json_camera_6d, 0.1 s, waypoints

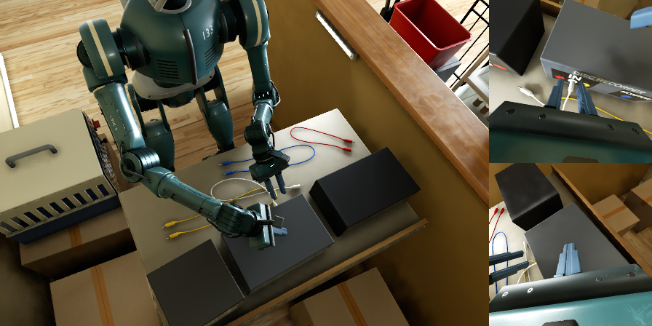R 105 194 966, 66 29 69, 10 88 -47, 0. L 106 94 1089, 33 86 39, -83 46 -30, 26. Base. Camera 1834, 6 -47 -88
{"right": {"position": [0.105, 0.194, 0.966], "rotation": [0.746, -0.374, -0.551, 0.097, 0.880, -0.466], "gripper": 0.000}, "left": {"position": [0.106, 0.094, 1.089], "rotation": [0.439, 0.221, -0.871, -0.835, 0.459, -0.304], "gripper": 0.026}, "base": [0.000, 0.000, 0.000]}

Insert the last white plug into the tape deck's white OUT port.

{"right": {"position": [0.105, 0.194, 0.967], "rotation": [0.746, -0.370, -0.554, 0.092, 0.881, -0.464], "gripper": 0.000}, "left": {"position": [0.127, 0.078, 1.121], "rotation": [0.615, 0.107, -0.781, -0.615, 0.685, -0.390], "gripper": 0.026}, "base": [0.000, 0.000, -0.001]}
